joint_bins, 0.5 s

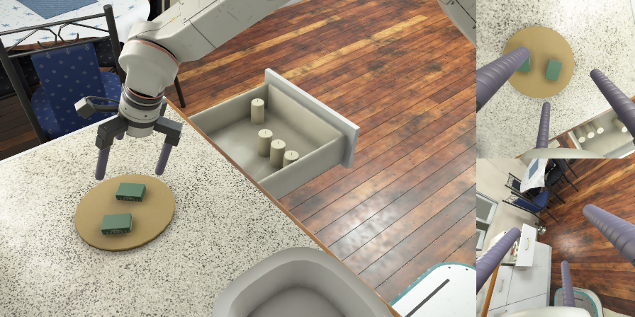R joints 137 122 57 129 79 58 -35, 528 -431 338, 80 40 -45, 46 -89 3, 116. L joints 140 21 -42 82 31 -41 31, 579 727 275, 25 26 -93, 95 -25 18, 113. Torso joints 728. Camera -30 900 826, 60 -42 -68, -59 -81 -2

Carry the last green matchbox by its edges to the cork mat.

128 128 128 128 128 128 128 255 135 123 124 132 130 122 129 255 129
